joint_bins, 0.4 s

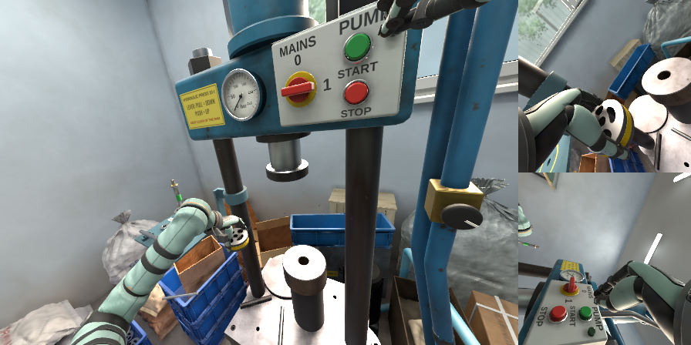R joints 109 37 -23 108 87 -56 -6, 409 96 1363, 68 69 -23, -52 68 52, 0, tips 12 33 104, 18 40 105, 4 40 105. L joints 6 62 36 124 89 -107 62, 443 477 929, 11 3 -99, -96 -25 -11, 75, tips 12 5 104, 18 -83 106, 3 -82 105. Torso joints 158. Base. Head 43 10. Camera 195 67 1311, 66 67 -34, 66 -73 -16

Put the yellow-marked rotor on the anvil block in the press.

129 128 128 128 128 128 128 0 128 128 128 128 128 128 128 128 128 167 125 62 124 93 142 144 190 129 128 128 127 127 128 129 128 128 127 128 128 128 128 128
